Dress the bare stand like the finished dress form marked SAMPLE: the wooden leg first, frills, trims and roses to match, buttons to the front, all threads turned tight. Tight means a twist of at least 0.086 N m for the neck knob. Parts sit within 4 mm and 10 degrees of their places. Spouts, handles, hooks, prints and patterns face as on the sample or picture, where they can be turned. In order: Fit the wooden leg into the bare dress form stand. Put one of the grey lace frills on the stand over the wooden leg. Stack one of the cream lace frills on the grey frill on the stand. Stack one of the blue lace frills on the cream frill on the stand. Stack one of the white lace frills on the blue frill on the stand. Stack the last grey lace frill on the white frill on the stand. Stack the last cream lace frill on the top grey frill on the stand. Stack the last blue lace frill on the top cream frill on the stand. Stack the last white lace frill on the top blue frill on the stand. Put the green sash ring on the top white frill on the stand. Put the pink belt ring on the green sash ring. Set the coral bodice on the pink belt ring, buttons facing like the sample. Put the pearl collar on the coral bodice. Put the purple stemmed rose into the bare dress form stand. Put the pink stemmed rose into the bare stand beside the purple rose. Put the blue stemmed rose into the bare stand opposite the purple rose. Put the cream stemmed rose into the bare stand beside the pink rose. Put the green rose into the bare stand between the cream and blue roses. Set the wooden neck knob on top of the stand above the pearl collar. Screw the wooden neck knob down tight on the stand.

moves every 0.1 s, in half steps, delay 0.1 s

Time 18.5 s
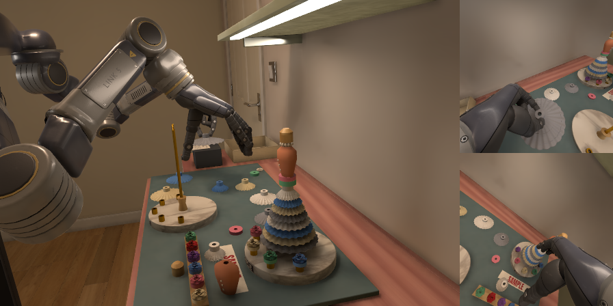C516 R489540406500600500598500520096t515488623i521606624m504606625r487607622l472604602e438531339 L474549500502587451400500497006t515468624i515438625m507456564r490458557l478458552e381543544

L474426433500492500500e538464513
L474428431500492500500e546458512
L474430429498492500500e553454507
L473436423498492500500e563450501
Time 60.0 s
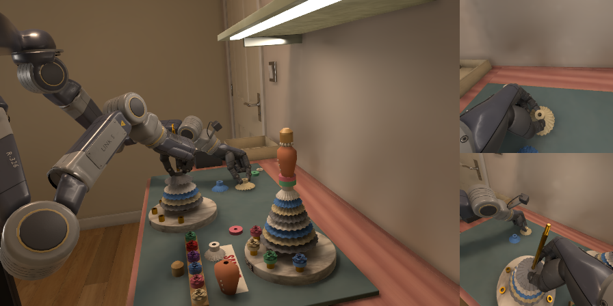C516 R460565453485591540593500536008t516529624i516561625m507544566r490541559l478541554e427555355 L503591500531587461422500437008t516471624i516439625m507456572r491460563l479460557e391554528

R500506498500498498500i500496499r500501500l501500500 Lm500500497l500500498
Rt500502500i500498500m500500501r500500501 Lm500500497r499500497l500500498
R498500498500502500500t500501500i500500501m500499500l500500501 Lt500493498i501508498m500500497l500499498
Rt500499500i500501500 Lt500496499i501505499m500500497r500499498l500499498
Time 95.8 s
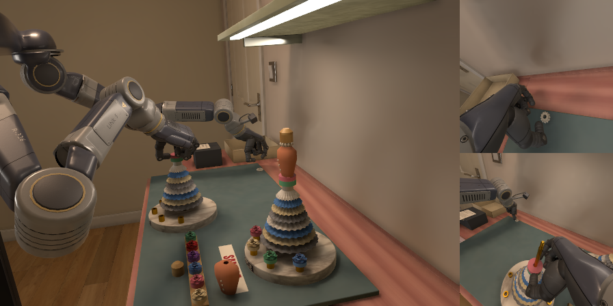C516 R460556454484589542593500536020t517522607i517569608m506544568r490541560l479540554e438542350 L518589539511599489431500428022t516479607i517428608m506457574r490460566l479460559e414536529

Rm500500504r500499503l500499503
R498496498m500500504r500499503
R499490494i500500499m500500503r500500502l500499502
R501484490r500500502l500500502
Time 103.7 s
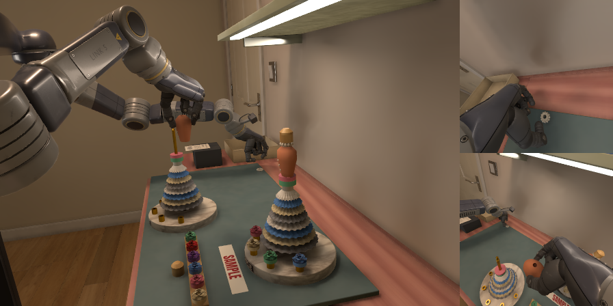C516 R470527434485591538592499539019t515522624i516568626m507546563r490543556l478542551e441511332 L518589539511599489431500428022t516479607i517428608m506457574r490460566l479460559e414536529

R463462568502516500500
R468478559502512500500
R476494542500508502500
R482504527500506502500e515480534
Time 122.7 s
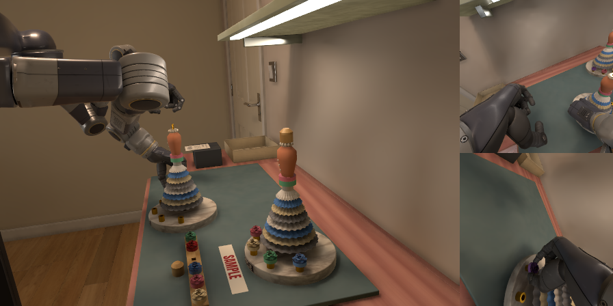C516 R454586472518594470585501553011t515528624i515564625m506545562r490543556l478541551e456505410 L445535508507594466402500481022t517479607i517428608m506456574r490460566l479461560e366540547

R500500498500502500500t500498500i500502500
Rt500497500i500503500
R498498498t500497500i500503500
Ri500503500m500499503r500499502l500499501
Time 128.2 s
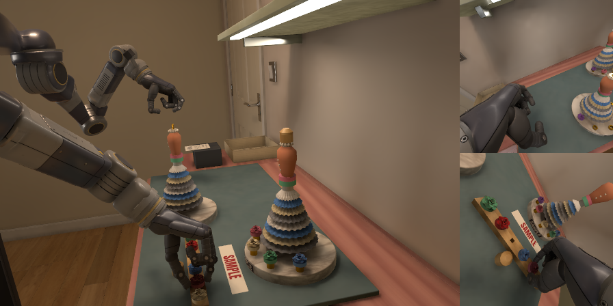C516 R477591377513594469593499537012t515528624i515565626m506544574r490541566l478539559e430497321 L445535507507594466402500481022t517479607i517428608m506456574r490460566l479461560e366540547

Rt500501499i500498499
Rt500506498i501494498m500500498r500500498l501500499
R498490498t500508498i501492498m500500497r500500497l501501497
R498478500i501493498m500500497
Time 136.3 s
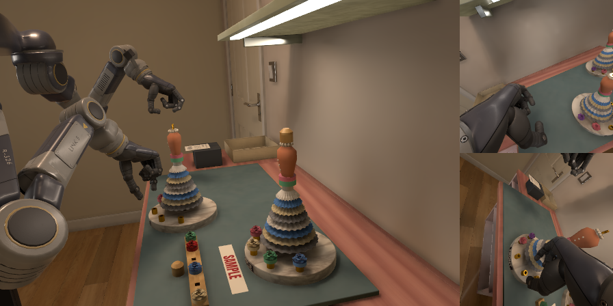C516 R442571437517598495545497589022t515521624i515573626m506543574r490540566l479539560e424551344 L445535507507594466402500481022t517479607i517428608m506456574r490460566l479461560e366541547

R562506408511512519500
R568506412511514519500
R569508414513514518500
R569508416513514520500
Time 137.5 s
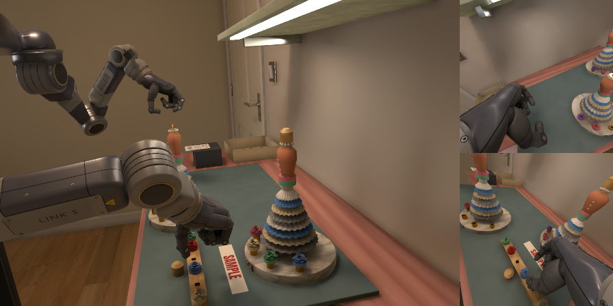C516 R478580384477594524572499570022t515521624i515573626m506543574r490540566l479539560e402539322 L446535507507594467402500481022t517479607i517428608m506456574r490460566l479461560e366540547

R498502500
R498500500498500500500
hold
hold
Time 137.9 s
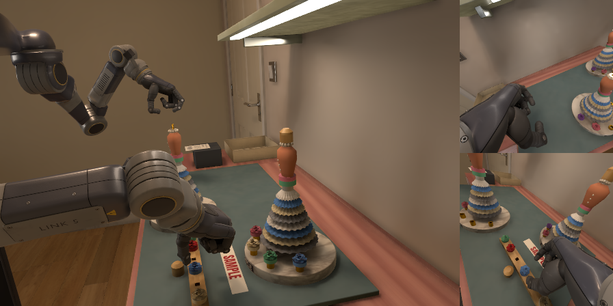C516 R479581384476594525572500569022t515521624i515573626m506543574r490540566l479539560e402539322 L445535507507594467402500481022t517479607i517428608m506456574r490460566l479461560e366540547

hold
hold
R498498502
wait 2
R498498500
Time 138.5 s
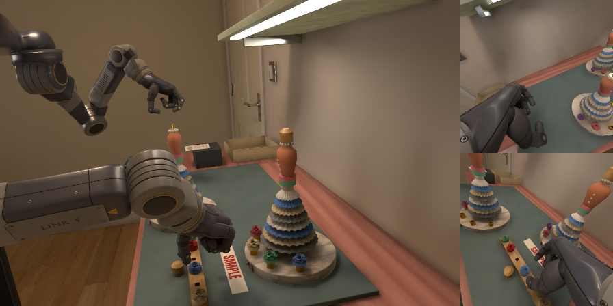C516 R479581384476594525572500569022t515521624i515573626m506543574r490540566l479539560e403539322 L445535507507594467402500481022t517479607i517428608m506456574r490460566l479461560e366540547

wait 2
R494510503
R491524507
R489530510
R489530510
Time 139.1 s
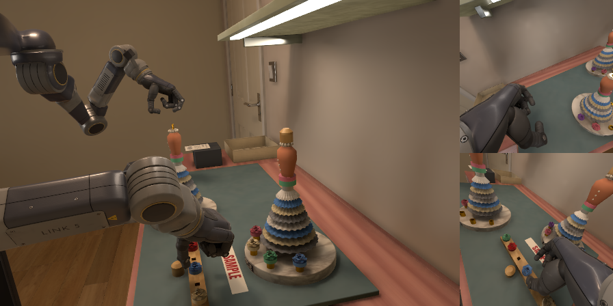C516 R478585385476594525572500569022t515521624i515573626m506543574r490540566l479539560e402541323 L445535507507594467402500481022t517479607i517428608m506456574r490460566l479461560e366540547

R491526507
R493522505502498498500t500503500i499497500
R494514503t500505500i499495500
R496504503500502500500t500505500i500494500
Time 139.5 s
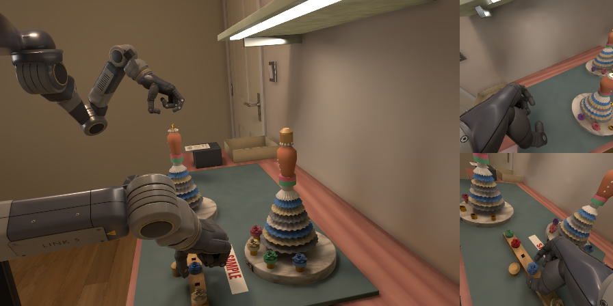C516 R476590386477594525571499570020t515522624i515571626m506543574r490540566l479539560e400544325 L445535507507594467402500481022t517479607i517428608m506456574r490460566l479461560e366540547

Rt500504500i500494500
Rt500504500i500494500
Rt500504500i500494500
Rt500504500i501493500
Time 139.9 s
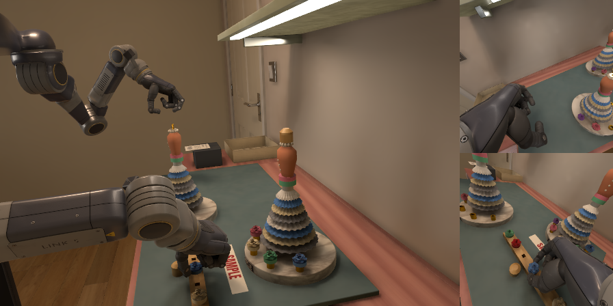C516 R476591387477594525572499569012t515527624i515565626m506543574r490540566l479539560e399544325 L445535507507594467402500481022t517479607i517428608m506456574r490460566l479461560e366540547

Rt500502500i501495499
R498500498t500506498i501492497m500500498r500501498l500500498
R498492498t500508497i501490496m500500497r500500497
R498482498t500505499i501493498m500500497r500500497l501500497
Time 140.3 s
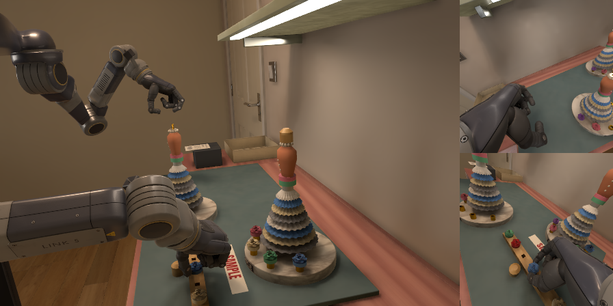C516 R476590387477594525572499569010t515528624i515563626m506544573r490540565l479539559e399544325 L446535507507594466402500480022t517479607i517428608m506456574r490460566l479461560e366540547

R498476500t501504499i501497499m500500497r500500497
R496474503500502500500m500500497l500500498e507484489
R493468509500504500500i500497499m500500497r500501498l500501498e503484490
R491464519500508500500
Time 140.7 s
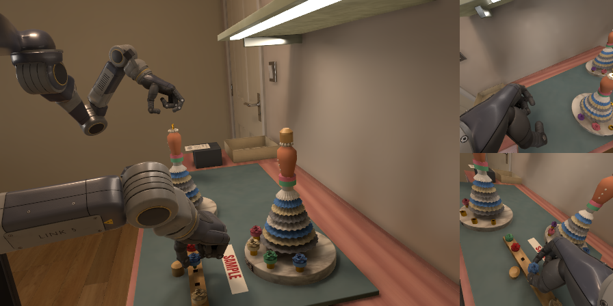C516 R476585387477594525573500568011t515528624i516563625m506544569r490540561l479539556e400542323 L445535507507594467402500481022t517479607i517428608m506456574r490460566l479461560e366540547

R483466539500514500500
R474470560500518500500
R470478577500520500500
R468486587500522500500
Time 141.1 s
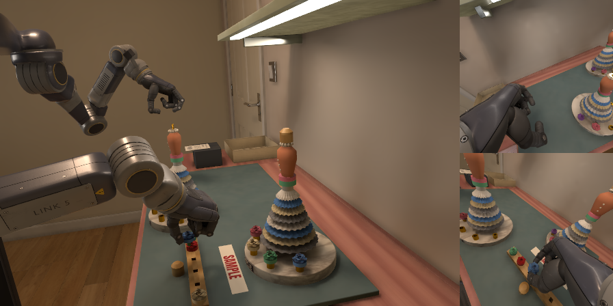C516 R472578397480594527580500560011t515528624i515563625m506544568r490541560l479540555e399542323 L445535507507594466402500481022t517479607i517428608m506456574r490460566l479461560e366540547

R468492591500524500500
R470494591502526500500t500505499i501495499
R472498589502524500500t500504499m500500499r500501499e529540548
R474500586500524500500t500505499
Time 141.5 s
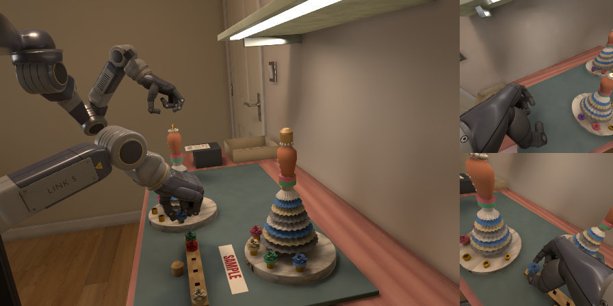C516 R466577418485594531590499544011t515528624i515563625m506544568r490541560l479540555e402548329 L445535507507594467402500481022t517479607i517428608m506456574r490460566l479461560e366540547

R480504574500522500500t500504499l500500499
R484510557500518500500i500496499
R489514538500512500500m500500501
R495518519500508500500r500500501l500500501
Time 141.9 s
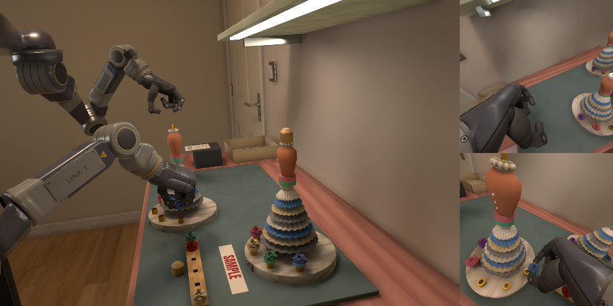C516 R462578433489594533595500531011t515528624i515563625m506544567r490542560l479540554e407557341 L446535507507594466402500480022t517479607i517428608m506456574r490460566l479461560e366540547

R497514506
R498506500
hold
hold
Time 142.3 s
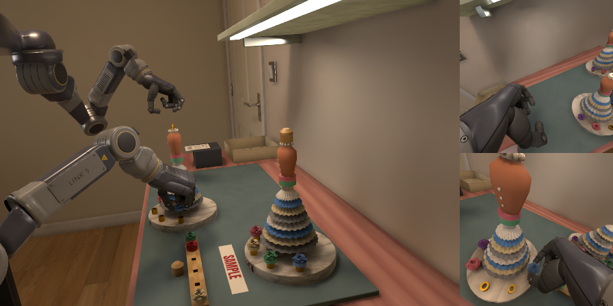C516 R462581435490594533596500528011t515528624i515563625m506544568r490542560l478540555e406560345 L445535507507594466402500481022t517479607i517428608m506456574r490460566l479461560e366540547

hold
hold
hold
R499500496
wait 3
R498502500
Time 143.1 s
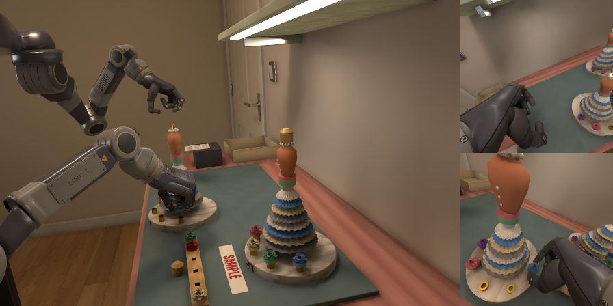C516 R462581435490594533596500529011t515528624i515563625m506544568r490542560l478540555e406560344 L445535507507594466402500481022t517479607i517428608m506456574r490460566l479461560e366540547

R498504500
R500506498
R500508498
R498510498
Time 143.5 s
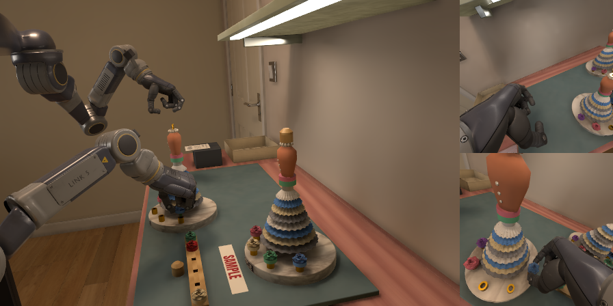C516 R462582435490594533596500528011t515528624i515563625m506544568r490542560l478540555e406560344 L445535507507594466402500481022t517479607i517428608m506456574r490460566l479461560e366540547

R498510498
R498508500
hold
hold
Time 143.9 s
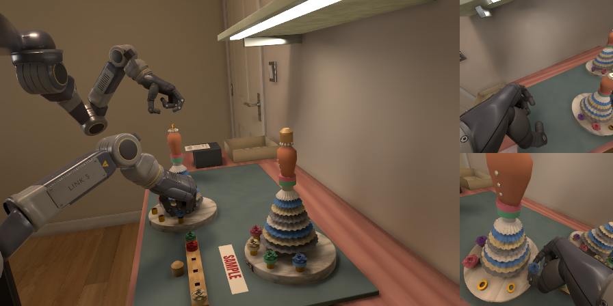C516 R462584435490594533596500529011t515528624i515563625m506544568r490542560l478540555e405560344 L445535507507594466402500481022t517479607i517428608m506456574r490460566l479461560e366540547

R498498498
hold
R498506498
R500512498
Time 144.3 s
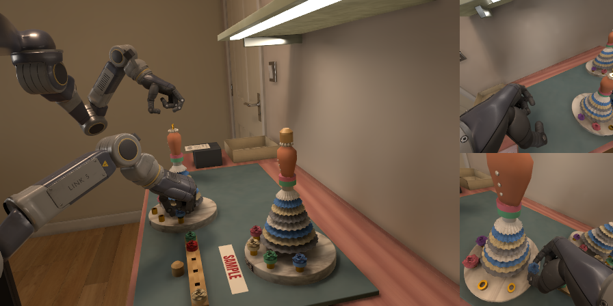C516 R462584435490594533596500529011t515528624i515563625m506544568r490542560l478540555e404560344 L445535507507594466402500481022t517479607i517428608m506456574r490460566l479461560e366540547

R500508498
R498502498500498498500t501503499i500497499
Rt500501500i500499500
R498498498500502500500t500499500i500501500
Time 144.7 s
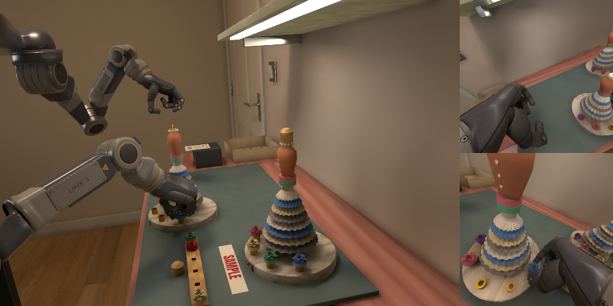C516 R462586435491594533596499529011t515527624i515563625m506544568r490542560l478540555e404560344 L445535507507594466402500481022t517479607i517428608m506456574r490460566l479461560e366540547

Rt500498500i500502500
Rt500497500i500503500
Rt500496500i500504500
Rt500498500i500505500m500500502r500500502l500500501
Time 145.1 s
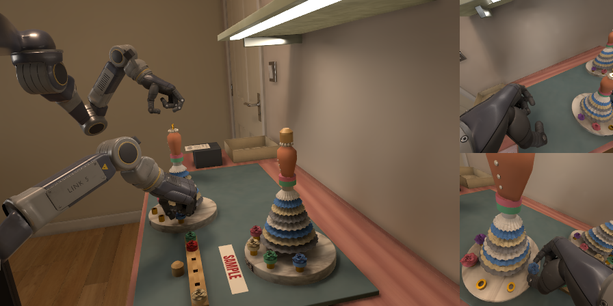C516 R462586435491594533596500528015t515525624i515566626m506544568r490542560l478540555e404560344 L445535507507594466402500481022t517479607i517428608m506456574r490460566l479461560e366540547

Ri500504500l500499503
R500496498m500500502
R501484494m500500502r500500502l501499503
R500468488m500500502
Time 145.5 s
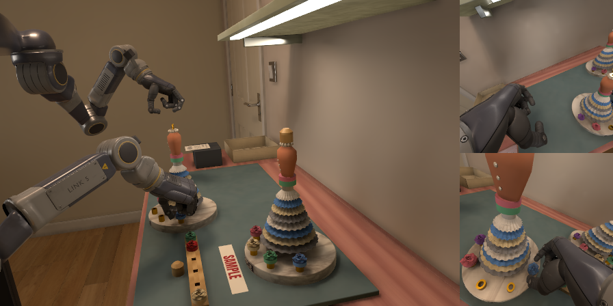C516 R462585434491594533596500528019t515523624i515571626m506544570r490542563l478539558e404560344 L445535507507594466402500481022t517479607i517428608m506456574r490460566l479461560e366540547

R501456482498500498500m500500502r499500502e523484489
R504454473494498497500m500500502e530480484
R510466456487498496500m500500502r500499501e523476479
R513480438481498495500t500498501i500502500m500500502r500499501
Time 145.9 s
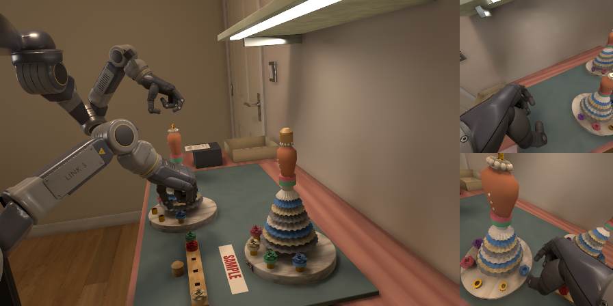C516 R463576429492595529596499529019t515523624i515571626m506544573r490541565l479539559e408557342 L445535507507594466402500480022t517479607i517428608m506456574r490460566l479461560e366541547

R517494423477498493500
R518506415475496491500t500498500
R520508410472496490500r500500501
R519508408472496490500
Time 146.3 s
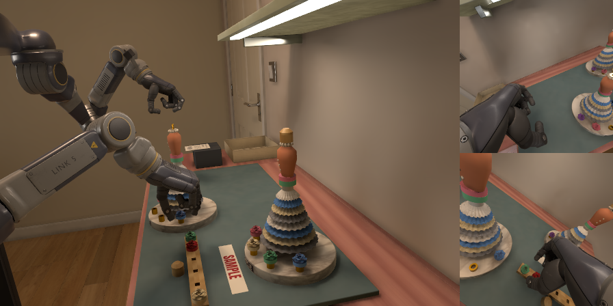C516 R468576411497599511595499531022t515521625i515573626m506544574r490540565l479539559e407551333 L445535507507594466402500481022t517479607i517428608m506456574r490460566l479461560e366540547

R520506410472498490500e482458456
R520502410473498492500e484456460
R520500410473496492500e479460465
R520500412472496490500e475464469
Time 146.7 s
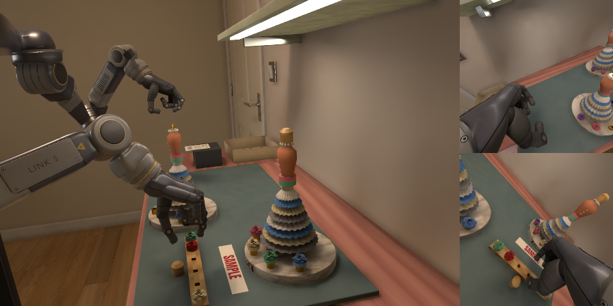C516 R473577391504599490594499534022t515521624i515573626m506544574r490540566l479539559e402542324 L445535507507594466402500481022t517479607i517428608m506456574r490460566l479461560e366540547

R519506417474498489500e474470475
R516512427477498491500
R511518450481498495500
R506522471487498496500
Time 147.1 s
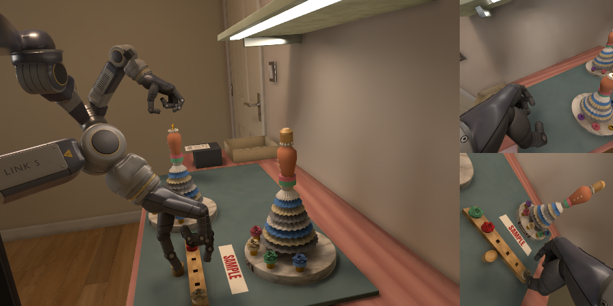C516 R477579373511595472593500536023t515521624i515573626m506544574r490540566l479539559e396535318 L445535507507594466402500481022t517479607i517428608m506456574r490460566l479461560e366540547

R502514488
hold
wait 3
R498498502
hold
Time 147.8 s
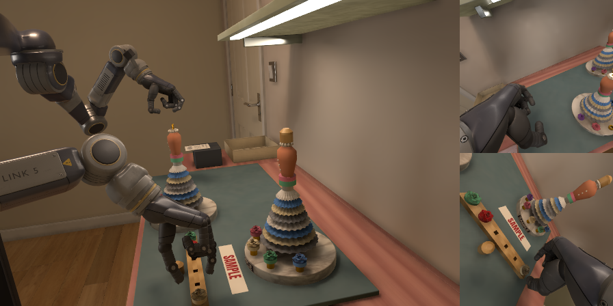C516 R478582370513594468593500536023t515521624i515573626m506544574r490540566l479539559e395535318 L445535507507594467402500481022t517479607i517428608m506456574r490460566l479461560e366540547

hold
hold
R499514496
R503528492
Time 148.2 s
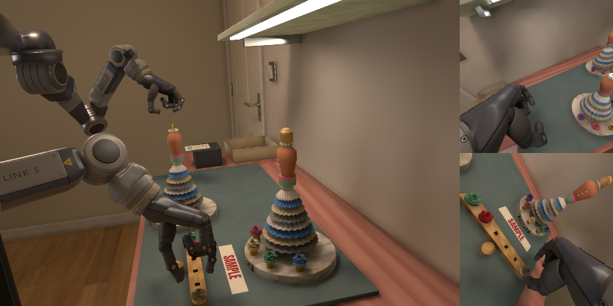C516 R478582370513594469593499536023t515521624i515573626m506544574r490540566l479539559e395535318 L445535507507594466402500481022t517479607i517428608m506456574r490460566l479461560e366540547

R505530489
R505528489
R501526490500498500500
R501520492t500504500i500495500
